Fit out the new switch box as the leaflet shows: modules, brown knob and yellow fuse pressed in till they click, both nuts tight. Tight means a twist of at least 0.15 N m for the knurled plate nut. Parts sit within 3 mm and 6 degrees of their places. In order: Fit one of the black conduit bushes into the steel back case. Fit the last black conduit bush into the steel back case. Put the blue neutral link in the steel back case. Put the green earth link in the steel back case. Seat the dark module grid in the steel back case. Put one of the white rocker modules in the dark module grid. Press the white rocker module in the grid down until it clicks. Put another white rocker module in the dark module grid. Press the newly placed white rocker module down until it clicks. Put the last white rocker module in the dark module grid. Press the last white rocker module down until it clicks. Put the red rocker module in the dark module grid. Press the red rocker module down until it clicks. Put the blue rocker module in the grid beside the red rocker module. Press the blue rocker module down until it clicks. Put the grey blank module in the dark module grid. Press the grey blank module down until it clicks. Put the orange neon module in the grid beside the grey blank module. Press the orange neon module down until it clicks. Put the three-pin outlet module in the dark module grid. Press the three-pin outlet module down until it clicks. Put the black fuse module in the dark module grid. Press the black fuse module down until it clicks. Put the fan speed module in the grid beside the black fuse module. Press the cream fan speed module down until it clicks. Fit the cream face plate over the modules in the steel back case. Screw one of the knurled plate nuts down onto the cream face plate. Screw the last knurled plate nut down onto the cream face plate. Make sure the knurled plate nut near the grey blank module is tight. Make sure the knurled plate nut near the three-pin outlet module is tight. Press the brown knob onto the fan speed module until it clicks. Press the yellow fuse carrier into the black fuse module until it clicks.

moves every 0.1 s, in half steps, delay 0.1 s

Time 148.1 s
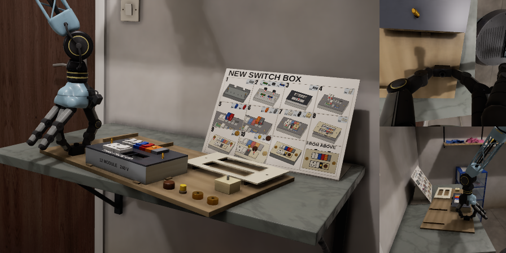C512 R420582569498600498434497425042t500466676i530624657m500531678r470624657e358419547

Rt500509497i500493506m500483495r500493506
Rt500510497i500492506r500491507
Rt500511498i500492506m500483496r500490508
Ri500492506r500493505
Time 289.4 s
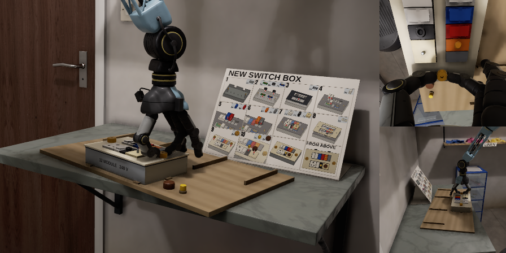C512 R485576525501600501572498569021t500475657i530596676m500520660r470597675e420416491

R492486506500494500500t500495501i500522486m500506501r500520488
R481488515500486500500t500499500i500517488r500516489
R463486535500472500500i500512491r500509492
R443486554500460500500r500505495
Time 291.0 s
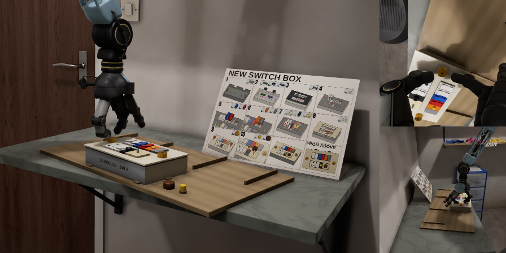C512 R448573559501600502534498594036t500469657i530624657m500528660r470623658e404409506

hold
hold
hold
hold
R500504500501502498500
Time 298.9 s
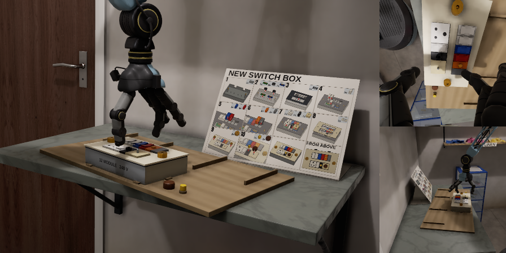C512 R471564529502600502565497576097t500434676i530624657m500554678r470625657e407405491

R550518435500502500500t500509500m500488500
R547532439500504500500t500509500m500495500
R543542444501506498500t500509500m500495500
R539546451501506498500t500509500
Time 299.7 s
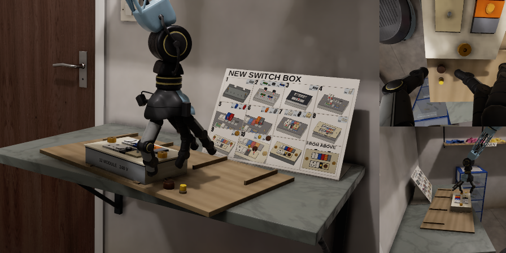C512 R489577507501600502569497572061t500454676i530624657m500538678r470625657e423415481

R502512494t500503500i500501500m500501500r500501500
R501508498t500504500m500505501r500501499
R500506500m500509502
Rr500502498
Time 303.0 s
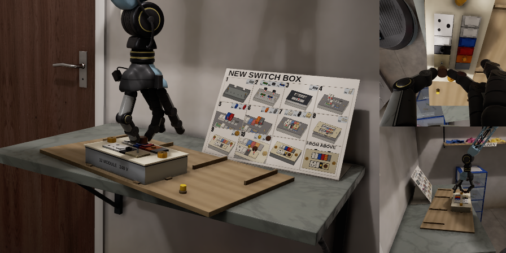C512 R471564527502600502566497575021t500476675i530596676m500520677r470607671e407404490

R497508503
R500506500
hold
R500502500
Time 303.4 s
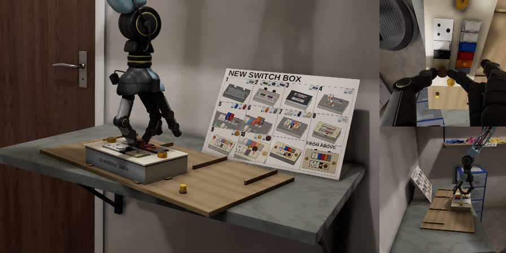C512 R470566528502600502566497575021t500476675i530596676m500520677r470607671e408405491

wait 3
R498500499
R496502501
R494506500
R494510500501502498500
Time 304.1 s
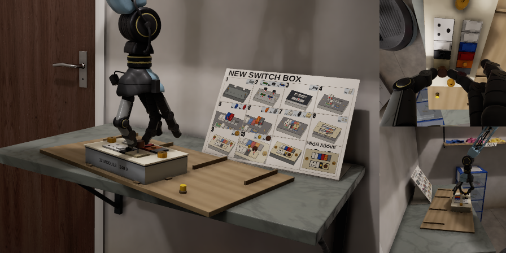C512 R470566528502600502566497575021t500476675i530596676m500520677r470607671e408405491

R496510499
R498510499
R500512500
R500512500
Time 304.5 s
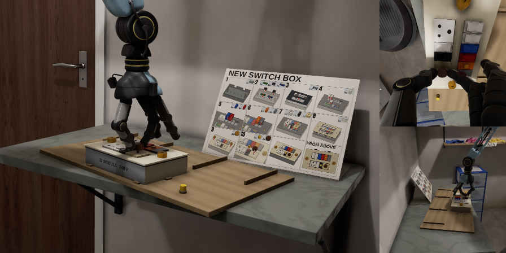C512 R469568528503600503567496574021t500476675i530596676m500520677r470607671e408406492

R500512500
R500510500
R500512500
R500514500
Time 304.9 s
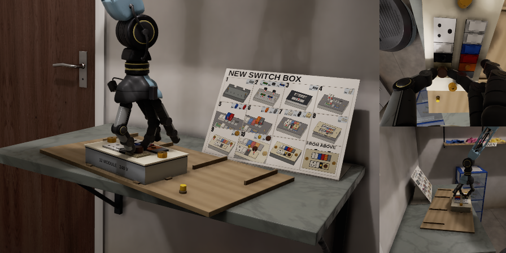C512 R469570528503600503567496574021t500476675i530596676m500520677r470607671e409407492

R500514500
hold
hold
R500506500500498500500t500506498m500490497r500501500
R500502500t500499500m500499500
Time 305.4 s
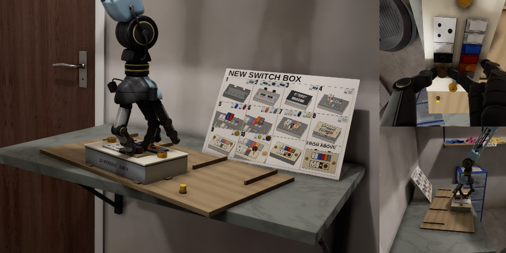C512 R469571528503600503567496574021t500476675i530596676m500521677r470607671e410407493

R500502500m500501500
Rt500499500r500500501
Rt500499500r500500501
R500500500t500499500m500501500r500499501
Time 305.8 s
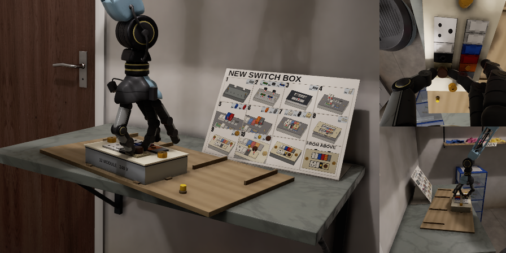C512 R469571528503600503566496575025t500475675i530596676m500523677r470607671e409407492

R500492500t500495500i500502499m500505500r500502499
R500482500500502500500t500492500i500514492m500508500r500511493
R500472500t500494501i500520488r500509494
R500468500i500520488m500504501r500513489
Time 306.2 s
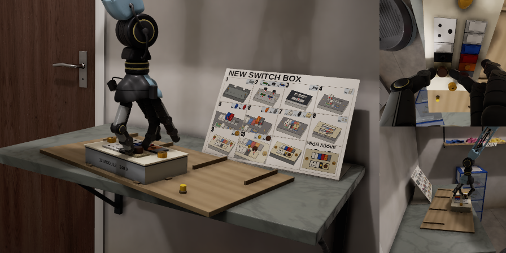C512 R469569528503600503567496575033t500471675i530599674m500527677r470609670e408406492

R500478500i500515489r500510492
Ri500509493r500508493
Ri500504496r500505496
Ri500503497
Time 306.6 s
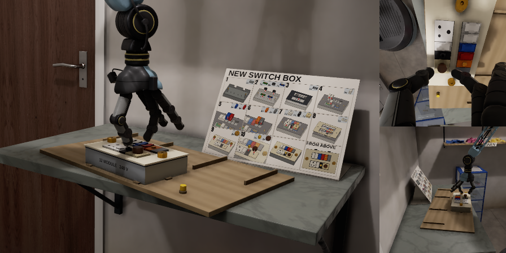C512 R469565528503600503567496574041t500467676i530620661m500531678r470622659e406404491

R501500498t500502500i500505496m500498500
R506496493m500498499
R517494484t500506499i500504497m500491498r500498501
R535498465t500503500i500504497m500497500r500500499
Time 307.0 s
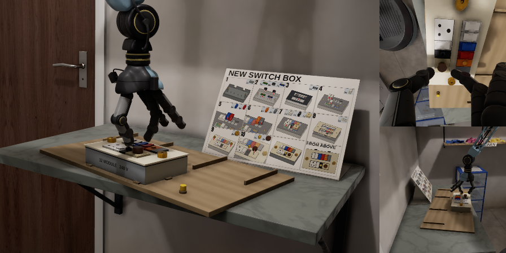C512 R470564527503600503567496574038t500468676i530622660m500529678r470624657e406404490

R552506444t500505499i500501499m500494499r500499500
R568518430502500499500t500500501i500502498m500502501r500502498
R576528424502502499500t500499500
R577538422502504499500
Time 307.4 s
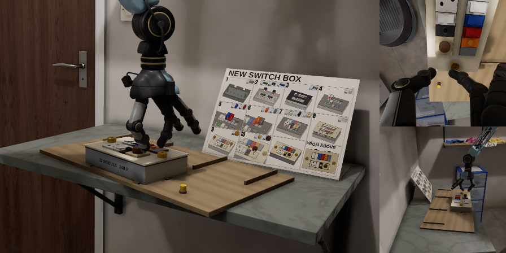C512 R482567515503600503567495574030t500472676i530623659m500525677r470624657e412406484

R572544425i500503497r500501500
R560542436501504498500
R548538451e541534468
R529530471501502498500e530526477
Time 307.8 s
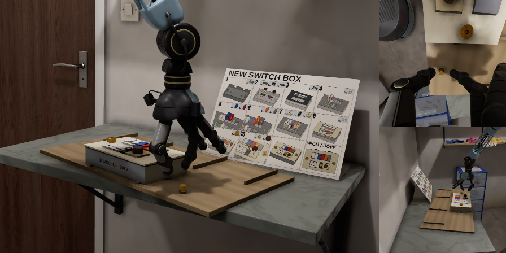C512 R496575501503600504569495572033t500471676i530622659m500527678r470626656e424415476

R515522484
R506512495
hold
R498502499
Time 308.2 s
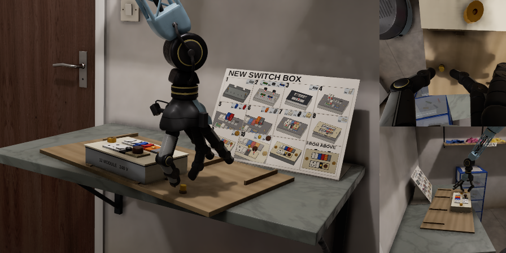C512 R499580498504600504569494572033t500471676i530622659m500527678r470625657e429419473

hold
R500500500
hold
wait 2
R500506500t500503500i500502498m500497500
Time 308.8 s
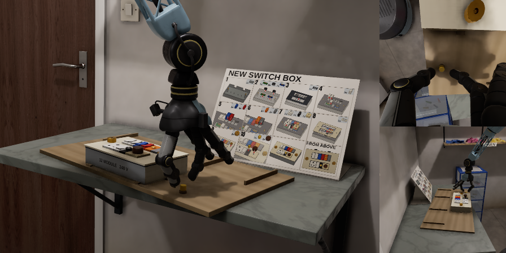C512 R499580498504600504569494572033t500471676i530622659m500527678r470625657e429419473

R500512500500502500500t500505500m500495500
R500518500
R500522500t500505500i500503497m500495500
R501520498t500505500m500495500
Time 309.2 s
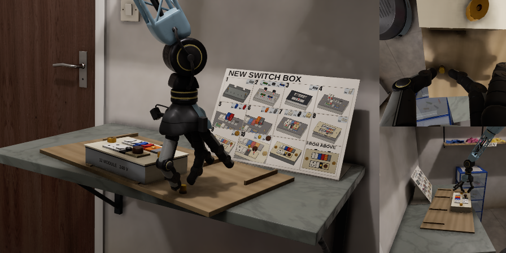C512 R499583498504600504570494571025t500475676i530621660m500522678r470625657e430421474

R500514500t500505500m500495500
R500506500t500505500m500495500
Rt500504500m500495500
Rt500504500m500495500
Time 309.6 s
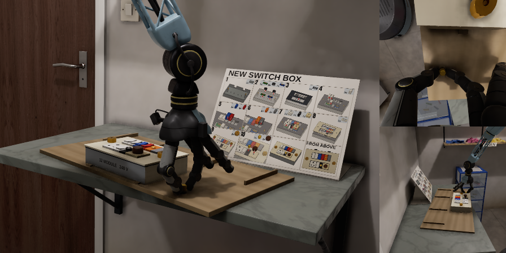C512 R499585498504600504570494571013t500480676i530621661m500516678r470625657e431422474

Rt500502500m500497499
Rt500506497i500501499m500489495r500497503
Rt500511495i500497502m500482491r500493506
Rt500513494i500494505m500481491r500491508
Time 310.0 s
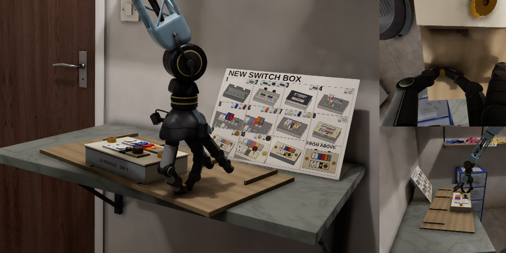C512 R499585498504600504570494571010t500481676i530620661m500515678r470623658e431422474

R500492500t500511496i500493505m500484494r500492506
R498480501t500506498i500495504m500491497r500492506
R491458508t500505499i500496503m500493498r500492506
R483440516i500495503m500492497r500492505
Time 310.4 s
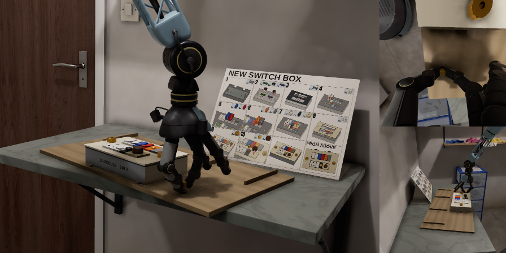C512 R499582498504600504570494571010t500482675i530611668m500515678r470613666e430421474

R470424531t500506498i500497502m500491496r500493504
R456420543t500505498m500492497r500497502
R443430558t500506498i500497502m500491497r500494503
R432450568t500508497i500498501m500489496
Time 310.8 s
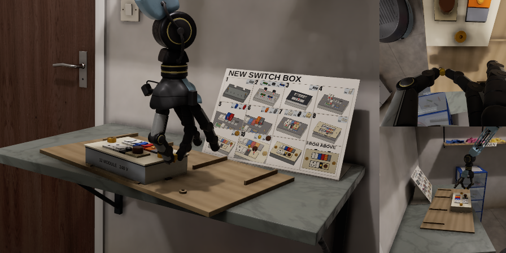C512 R492567505504600504570494571010t500481676i530608670m500515678r470606671e420411476

R424474576500498500500t500509497m500487495r500496502
R418492582500496500500t500510496i500499500m500485494r500496502
R418504582499494502500t500511496i500497501m500483493r500496502
R423508578499494502500t500510496i500496502m500485494
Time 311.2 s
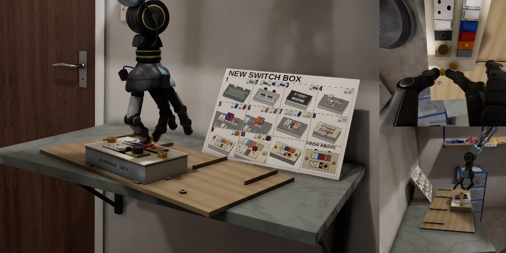C512 R475562521505600504568493573010t500482675i530605672m500515678r470600674e408403483

R438512563t500505498i500494503m500491497r500497501
R455514545500496500500i500494503m500492497
R474516526r500498501
R488514511i500497501
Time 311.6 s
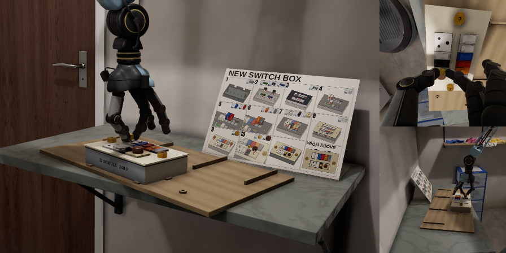C512 R463565533504600504566494575010t500482676i530598675m500515678r470596676e403403493

R497510503i500497501
R500506500
hold
hold
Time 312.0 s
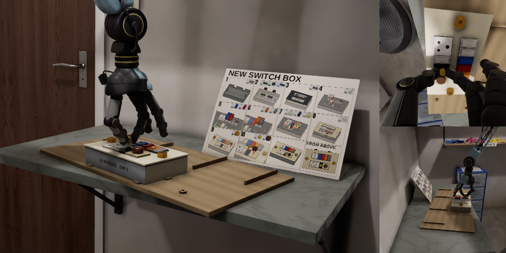C512 R463567534504600504566494575010t500482676i530595676m500515678r470595677e404403493

R500500500
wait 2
R501502498502500501500
R499504498503500497500
R499508496503502497500
R498508499
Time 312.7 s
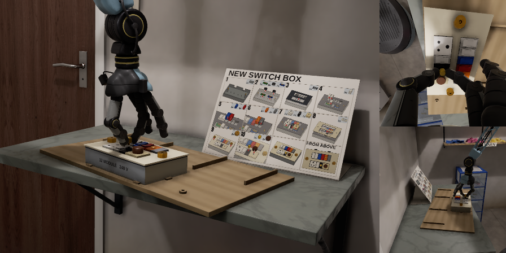C512 R463567534505600505566493575010t500482676i530595676m500515678r470595677e404403493

R500510500502500499500
R500512500
R500512500
R500512500t500507497m500490496
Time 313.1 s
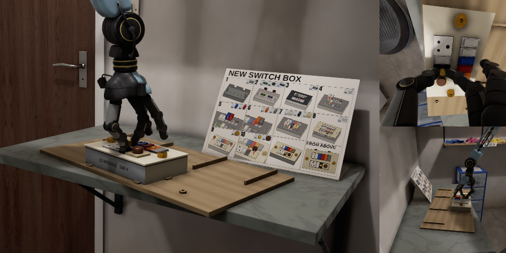C512 R463569533506600507566491574010t500482675i530595676m500515678r470595677e405404493

R500514500t500508497m500488495
R500514500t500509497m500486495
R499512502t500510497m500484494
R499510502t500511496m500482492
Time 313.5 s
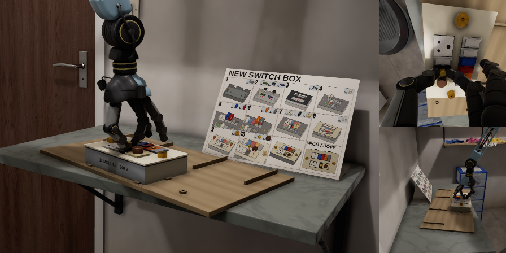C512 R463570533506600507566491574009t500483675i530595676m500515677r470595677e406405493

Rm500480492
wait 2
R499512502
R499514502
R499516502
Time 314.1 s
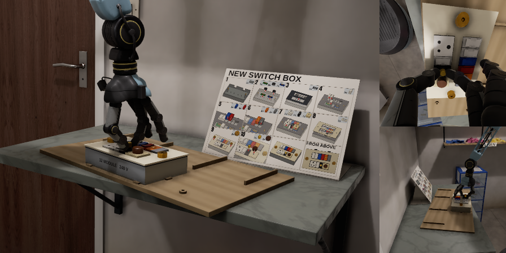C512 R463571533506600507566491574009t500483674i530595676m500515677r470595677e406405493

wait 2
R499508502t500505498m500490496
R499502502t500500501m500499500
Rt500499500m500501500
hold
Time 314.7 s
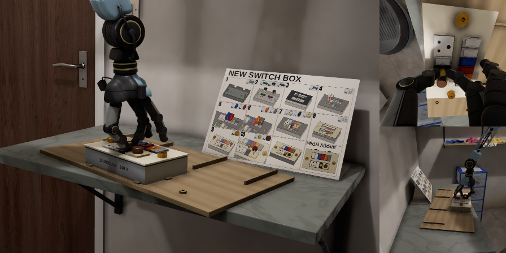C512 R463571533506600506566491574010t500482675i530595676m500516678r470595677e406405493

R499502502500500500500t500499500m500501500
R499500502t500498500
R500498500t500494500i500502499m500505500r500502499
R500492500t500488501i500515492m500510500r500516491
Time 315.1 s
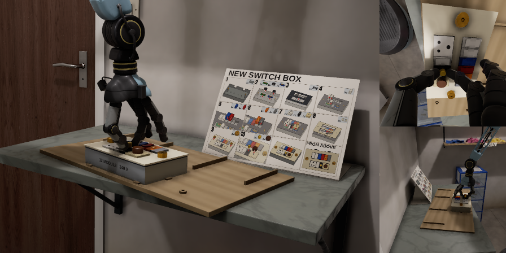C512 R463570533506600506566491574014t500481674i530595676m500518678r470595677e406405493

R500478500t500485501i500520489m500512500r500521488
R501466502t500486501i500520488m500513500r500520487
R513472518497500503500t500489500i500515489m500511500r500513490
R530488534493500508500t500494500i500510492r500509492
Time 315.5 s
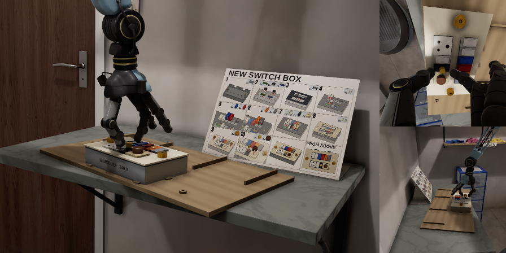C512 R463565534506600507566491574042t500466676i530616664m500531678r470616664e403403492

R536502542491500510500r500507494
R531506536491500508500i500505496
R517508522i500503497
R506514508r500501499
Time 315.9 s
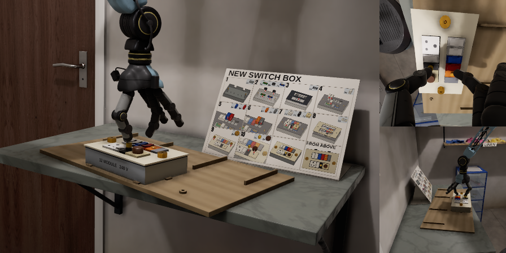C512 R469565541500600501566499575051t500462675i530623659m500536678r470624658e407408497

R501516498i500503497
R501516498t500499501
R500516500
R500516500
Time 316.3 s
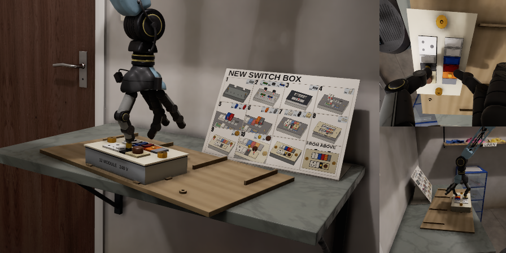C512 R469566542499600500567501575051t500462675i530622659m500536678r470624657e408409499

hold
Rt500498502
Rt500496502m500502500
R501510498t500491502m500506500
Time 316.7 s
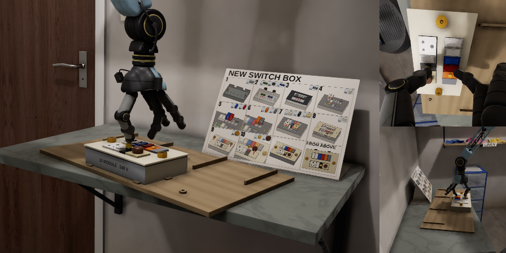C512 R470566542499600499567502575052t500462675i530622659m500537678r470624657e409410500

R501502498t500486501m500509500
R499488498t500481501m500511500
R497470497t500477500m500511500
R495452496t500486499m500511500
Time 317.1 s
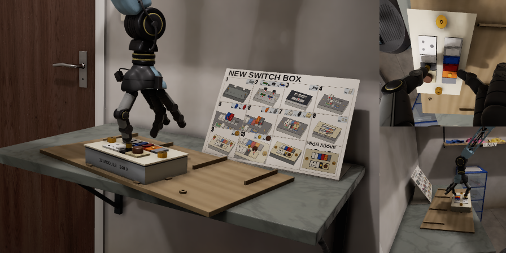C512 R470565542499600500567500575075t500449677i530622659m500546678r470624657e408409499

R490444493t500496499
R484438489
R481434486t500503500
R481436486
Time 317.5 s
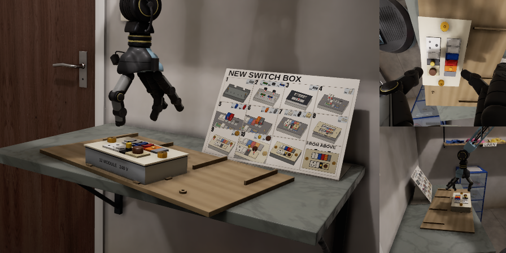C512 R467553540500600501566499575091t500441676i530622659m500555678r470624657e401402494

R481444486
R486458490498500501500
R491472495
R496488499
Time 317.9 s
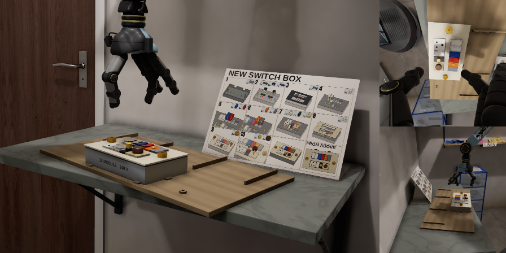C512 R464542537500600500566499575090t500442676i530622659m500555678r470624657e393395489

hold
hold
hold
hold
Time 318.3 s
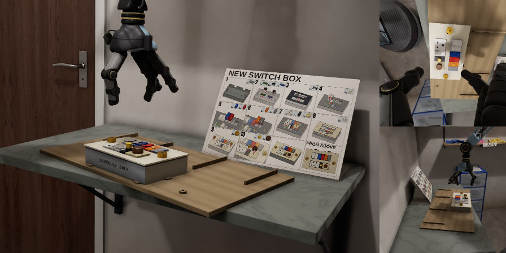C512 R463541537500600500566500575090t500442676i530622659m500555678r470624657e392395489

hold
hold
hold
hold
